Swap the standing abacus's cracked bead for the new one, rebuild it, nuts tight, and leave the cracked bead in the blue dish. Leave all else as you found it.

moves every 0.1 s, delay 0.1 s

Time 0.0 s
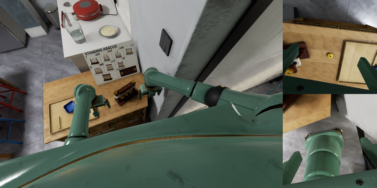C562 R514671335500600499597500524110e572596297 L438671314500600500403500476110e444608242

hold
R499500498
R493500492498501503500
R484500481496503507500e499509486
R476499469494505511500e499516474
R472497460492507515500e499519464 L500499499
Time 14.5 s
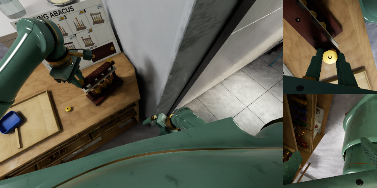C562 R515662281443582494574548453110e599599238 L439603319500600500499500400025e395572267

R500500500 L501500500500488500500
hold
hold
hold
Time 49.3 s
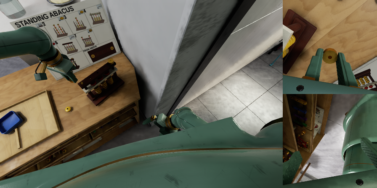C562 R515662281443582494574548453110e599599237 L419618331501600500410501544026e385535273

L477531503501547501500
L478528503501543500500e501519497
L480526502501538500500
L486521501501529500500
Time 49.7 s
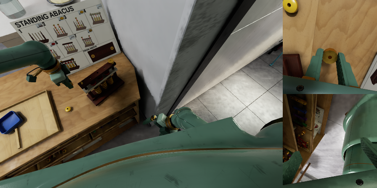C562 R515662281443582494574548453110e599599237 L409631332500600499456501590026e385545271

L490517501501521500500
L495515501501511501500
L498514501500504501500
L501512500500501500500
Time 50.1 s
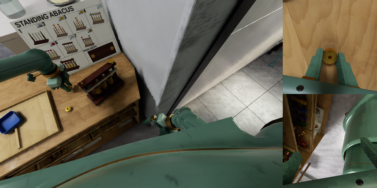C562 R515661281443582494574548453110e599599237 L404639333500600500487500599026e386551271

L501508500
L500504499
hold
hold
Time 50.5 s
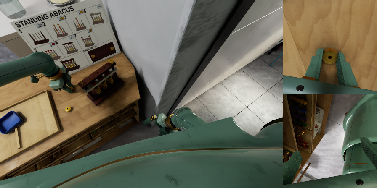C562 R515662281443582494574548453110e599599238 L404642333500600500488500599026e387553272

L500503499500500500520
hold
hold
L500500500
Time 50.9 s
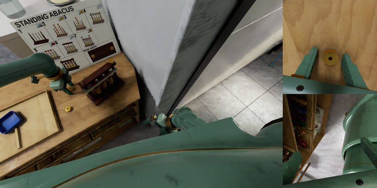C562 R515662281443582494574548453110e599599237 L405643333500600500488500599046e388553271

hold
hold
hold
L501489501500502500500
L502478502500504500500
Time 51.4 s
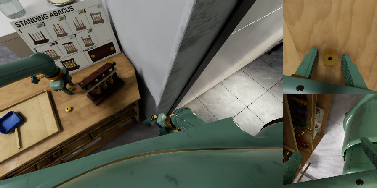C562 R515661281443582494574548453110e599599237 L404643333500600500488500599046e388553271

L504472507500512500500
L507472512500520500500
L512467518500530500500
L514460523500537500500e510483515
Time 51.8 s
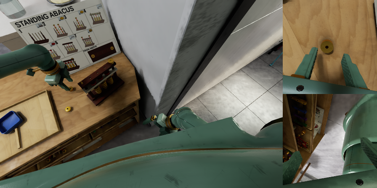C562 R515662281443582494574548453110e599599238 L406633336500600500504500600046e387549272

L515455525500542500500
L517454526500543500500
L521457523500545500500
L526461519500547500500
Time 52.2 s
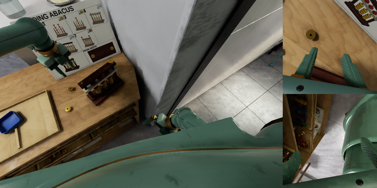C562 R515661281443582494574548453110e599599237 L412615346500600500558500581046e392542278

L531468513500548500500
L537475508500548500500e517491513
L542482502500547500500e516493511
L546486497501547500500
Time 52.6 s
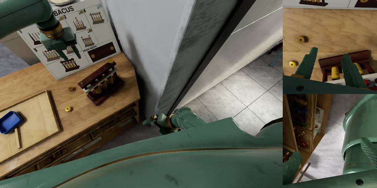C562 R515661281443582494574548453110e599599237 L425601352500600500597500525046e399538285

L548489494501547500500
L548491494500547500500
L550491494500548500500
L548491494500546500500
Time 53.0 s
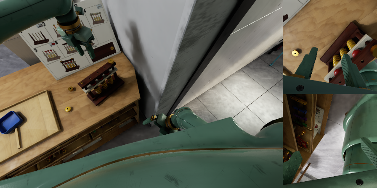C562 R515662281443582494574548453110e599599237 L445596350500600500591500458046e406538289

L544491495500542500500
L538492495500537499500e522500509
L530494496500529499500e518499507
L522496497500522500500
